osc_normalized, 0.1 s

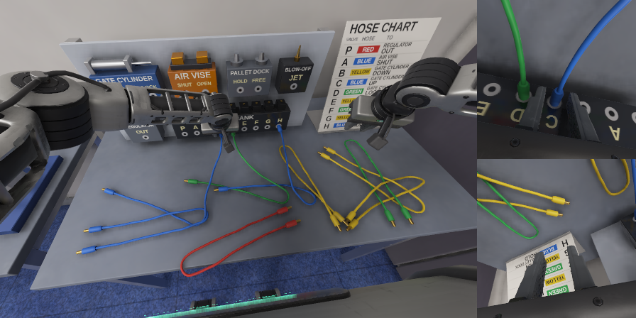R 449 -379 178, 47 -17 -87, 34 94 0, 30. L 589 -4 64, 51 0 -86, 0 100 0, 30. Base. Head -7 52. Camera 115 -9 513, 61 -8 -79, -12 -99 0

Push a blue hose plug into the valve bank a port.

[0.000, 0.000, 0.000, 0.000, 0.000, 0.000, 0.45, -0.015, 0.002, 0.019, 0.000, 0.000, 0.000, 0.45, 0.000, 0.000, 0.000, 0.000, 0.000]
